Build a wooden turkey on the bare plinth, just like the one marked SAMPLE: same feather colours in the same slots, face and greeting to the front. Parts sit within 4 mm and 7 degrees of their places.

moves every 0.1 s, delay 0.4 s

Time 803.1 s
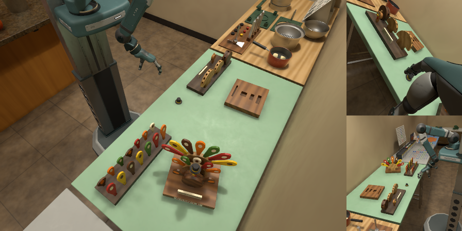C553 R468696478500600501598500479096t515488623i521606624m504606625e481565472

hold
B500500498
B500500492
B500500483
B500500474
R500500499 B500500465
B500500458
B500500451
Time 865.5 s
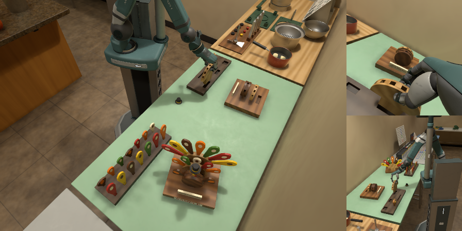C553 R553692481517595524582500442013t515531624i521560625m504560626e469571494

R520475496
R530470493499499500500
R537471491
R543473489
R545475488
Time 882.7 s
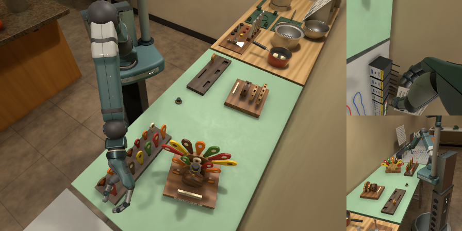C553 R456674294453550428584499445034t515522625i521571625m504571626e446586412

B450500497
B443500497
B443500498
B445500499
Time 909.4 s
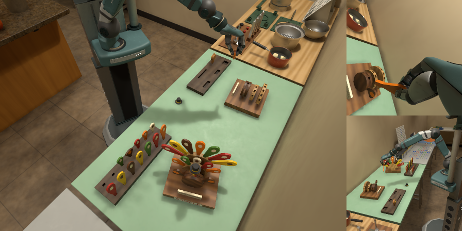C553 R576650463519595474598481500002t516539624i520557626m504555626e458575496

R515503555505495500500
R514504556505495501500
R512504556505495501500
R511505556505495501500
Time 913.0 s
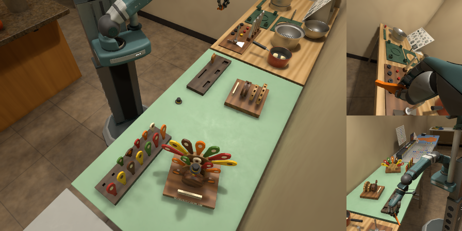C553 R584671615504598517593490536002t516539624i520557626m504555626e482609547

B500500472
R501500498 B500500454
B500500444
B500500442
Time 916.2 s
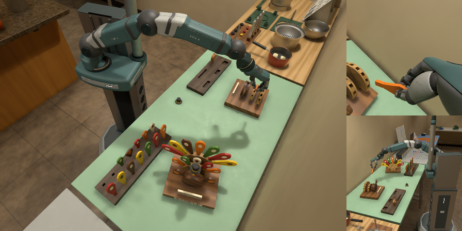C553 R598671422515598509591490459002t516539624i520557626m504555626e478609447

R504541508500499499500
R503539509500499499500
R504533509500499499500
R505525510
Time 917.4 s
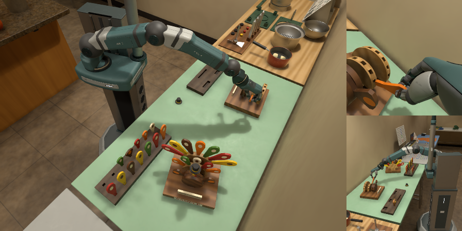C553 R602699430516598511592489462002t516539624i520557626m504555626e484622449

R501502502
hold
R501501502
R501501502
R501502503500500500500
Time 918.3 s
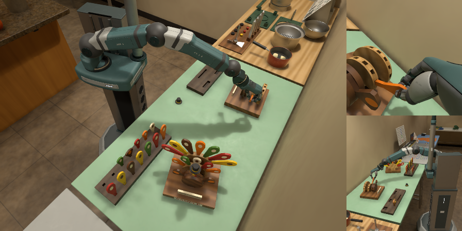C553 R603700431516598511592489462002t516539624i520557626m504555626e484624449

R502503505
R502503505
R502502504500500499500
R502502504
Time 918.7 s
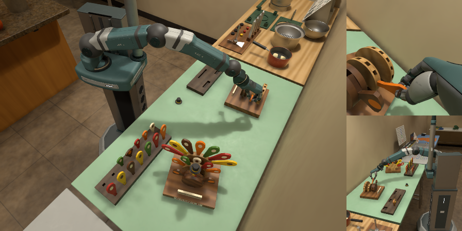C553 R604701432516598511592489463002t516539624i520557626m504555626e485626450

R502503504500500500500
hold
R500501501500500500500
R500500500
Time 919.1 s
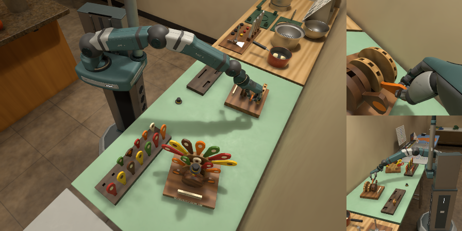C553 R605702434517598512592489463002t516539624i520557626m504555626e485627451

hold
R500500500
hold
hold
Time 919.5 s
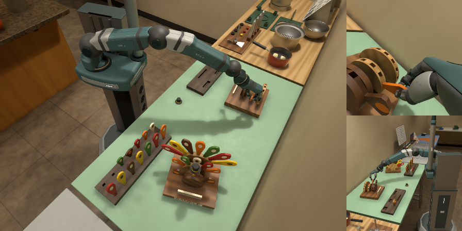C553 R605703435517598512592489463002t516539624i520557626m504555625e486628451

hold
Rt502513496i500493498m500495498
Rt500503499i500498499m500499499
Rt500498500i500501500m500502500
Rt500497500i500503500m500504500
Rt500494500i500506500m500507500
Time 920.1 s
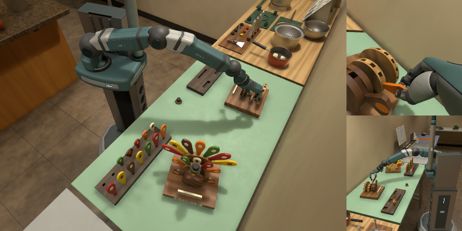C553 R605703435517598512592489463002t516539624i520557626m504555625e486628451

Rt500490500i500510500m500509500
Rt500492500i500506500
Rt500496500
Ri500499500m501501500
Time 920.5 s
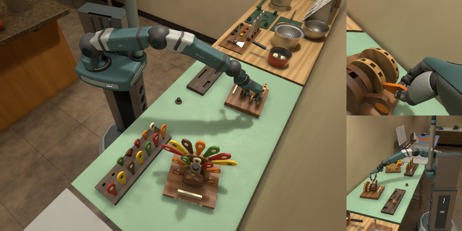C553 R605703435517598512592489463008t516536625i521560626m503558626e486628451

hold
R498494500
R495479500501501499500
R489464500503504498500
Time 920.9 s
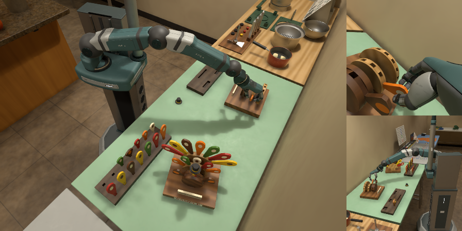C553 R605703435517598512592489463024t516528625i521567626m504566626e486628451

R480455502506507496500
R473455505509510494500
R470459506511511492500
R468464507512512492500
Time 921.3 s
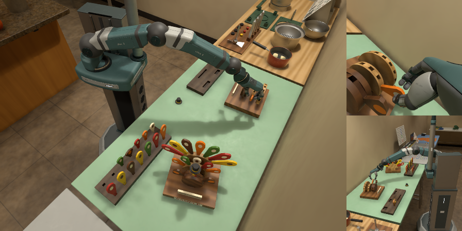C553 R603695435519597513591488461023t516528625i521566626m504566626e483620451

R468469507512512492500
R468474507513511492500
R468479508513511492500
R468483508513510492500
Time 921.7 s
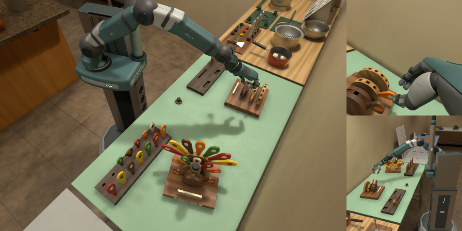C553 R591677437532592524582485445023t516528625i521566626m504566626e470596453

R468487508513510492500
R468491507514510492500
R469496507514509492500
R470501507513509492500
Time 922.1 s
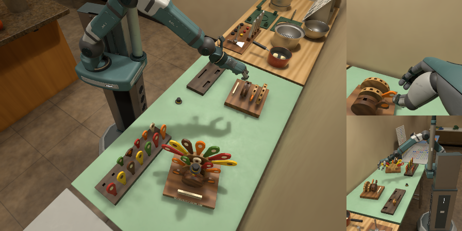C553 R578667441548581533570487430023t516528625i521566626m504566626e457583455

R473505507513508492500
R478506506510506494500
R488504503505503497500
hold
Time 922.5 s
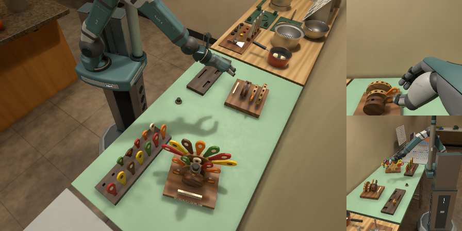C553 R565664444563566540558495419023t516528625i521566626m504566626e448576457

R500500501
hold
R500500501500500500500 B501500499
B505500493
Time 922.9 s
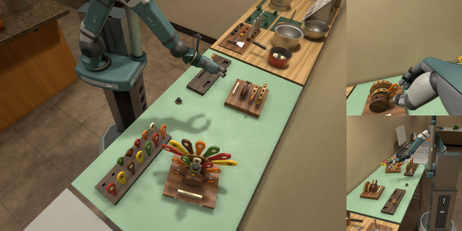C553 R559665445569558543553499415023t516528625i521566626m504566626e446574458

B513500484
R499499498 B521500473
B529499463
R499499498 B536498453
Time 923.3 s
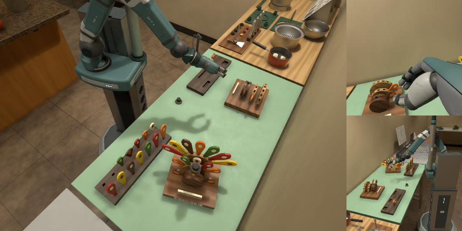C553 R559665444569559542553499415023t516528625i521566626m504566626e445575457

B542498446
R499500498 B548497439
B553497432
B558496427
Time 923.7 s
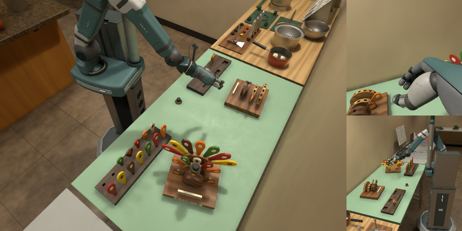C553 R550665416573559534543499410023t516528625i521566626m504566626e438574442

B561496423
B562496421
B562495420
R499499501 B562495419
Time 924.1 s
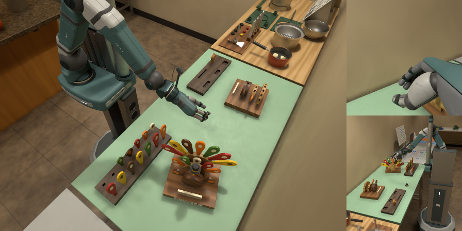C553 R526665369579559519524499403023t516528625i521566626m504566626e421575416

B561495423
B559496427
B556496430
B551497435
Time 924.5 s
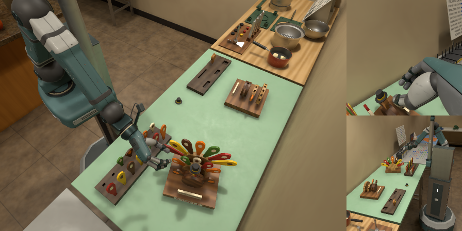C553 R484665319581559499500499400023t516528625i521566626m504566626e394574391

B545497442
R501500501 B539498450
B533498459
B525498469
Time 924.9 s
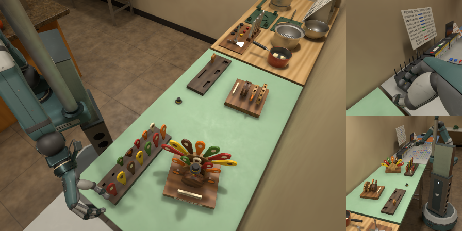C553 R438665285579559482479499402023t516528625i521566626m504566626e366574374

R501500501 B517499479
B509499489
R502500501 B504499497
B504499505
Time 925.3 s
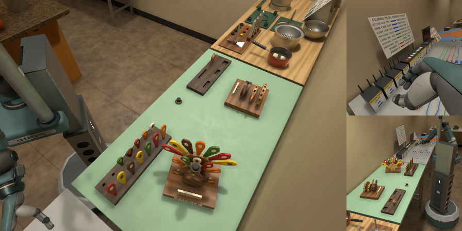C553 R407665269576558472466499406023t516528625i521566626m504566626e347575367

R500499500 B508499513
B513499523
B517500532
R501500501 B521500542
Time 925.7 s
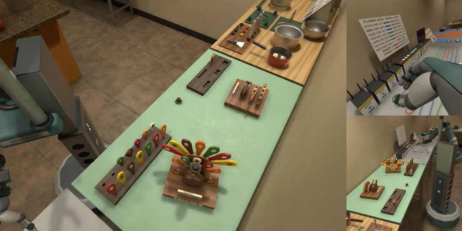C553 R404665268576559472465499406023t516528625i521566626m504566626e344575366

B526500549
B530501557
B533502566
R501500500500500500500 B536502572
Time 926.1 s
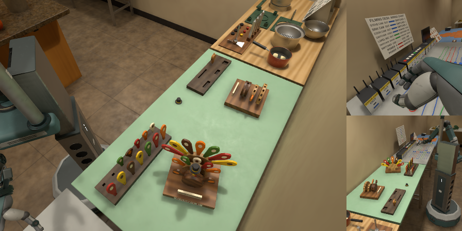C553 R408665271578558478473499404023t516528625i521566626m504566626e341574364

B539503575
B542503580
R499500500 B544504583
B546504586
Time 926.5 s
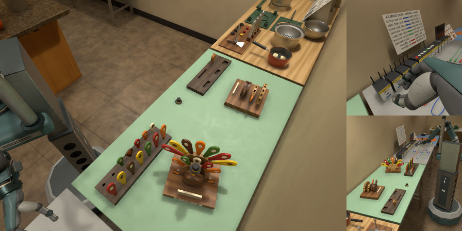C553 R418665279581558491490499401023t516528625i521566626m504566626e336575359

R501500501 B547505587
B548505588
B548505586
B548505585
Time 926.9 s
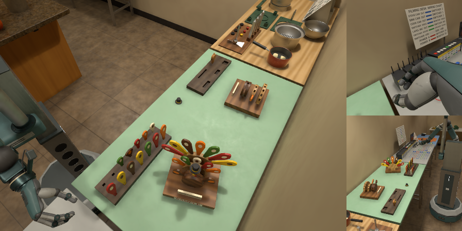C553 R429665293581558510513499401023t516528625i521566626m504566626e331575352

B547505583
B547505581
B545504577
B544504574
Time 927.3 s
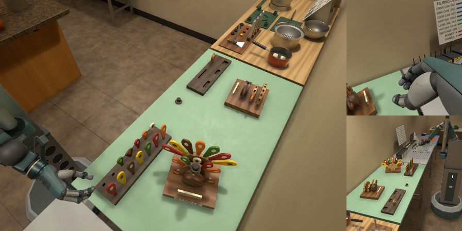C553 R437665311575558531538499408023t516528625i521566626m504566626e327575342

R500500500 B541504570
B538504566
R500500500 B535503560
B533503554
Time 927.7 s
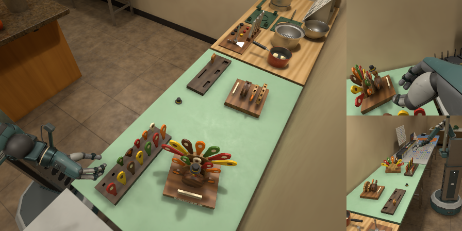C553 R440665328566558548559499419023t516528625i521566626m504566626e326575333

B529502548
B525502542
R500500500 B520502535
B516502529
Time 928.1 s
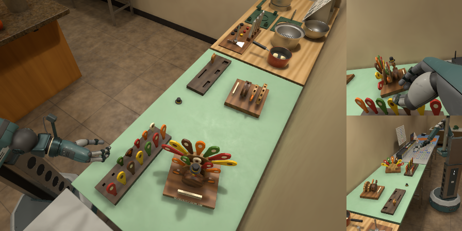C553 R440665343555558559574499432023t516528625i521566626m504566626e326575325

B512502521
B508501513
R500500500 B504501506
hold
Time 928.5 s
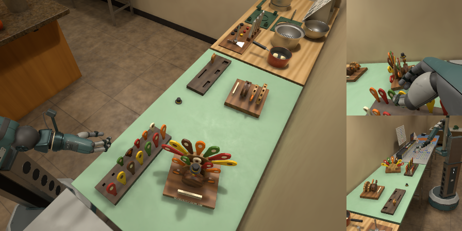C553 R438665350548558565581499441023t516528625i521566626m504566626e328575320

hold
R504515502t499499500i501501500m500501500 B500500500
R508531504501500499500
R512542506502500499500
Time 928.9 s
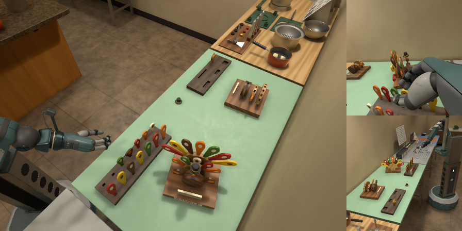C553 R438665351547558566582499442023t516528625i521566626m504566626e328575319

R512545507503500498500
R512546507503500498500
R512547506
R512546505502500499500
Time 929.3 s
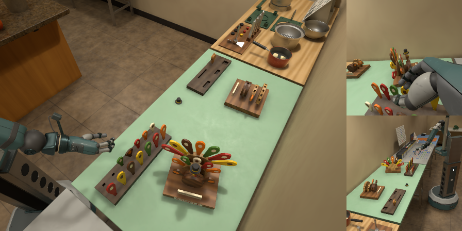C553 R441676352548557567582499442025t515527625i522567626m504567626e337581321

R512544505503501498500
R510539505
R509534505502500499500
R507527505
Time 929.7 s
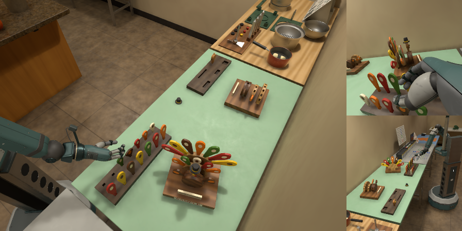C553 R446696356549554569582500442025t515527625i522567626m504567626e351595325

R505522505
R503512503
hold
hold
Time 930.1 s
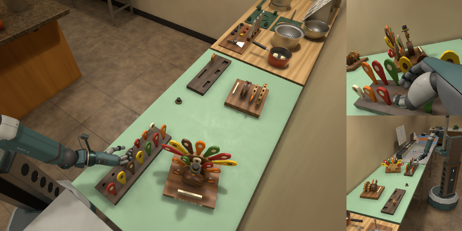C553 R450711359550551570582500442025t515527625i522567626m504567626e360609328

hold
hold
hold
Rt500506500i500493500m500494500
hold
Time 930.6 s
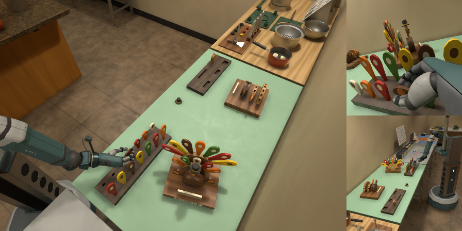C553 R451714360549551570582500442025t515527625i522567626m504567626e361612328

Rt500506500i500493500m500494500
Rt500505500i500492500m500494500
Rt500505500i500493500m500494500
Rt500505500i499492499m500494500
Rt500501500i499496499m500494500
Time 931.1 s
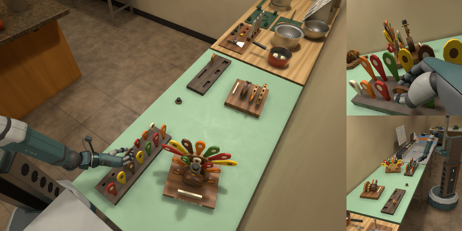C553 R451714359549551570582500442013t515532625i522560626m504561626e361612328

Rt501505498i499495498m500498499
Rt501514495i499491496m500497497
Rt502521492i499487495m500496497
R500498500t502522492i499486495m500494497
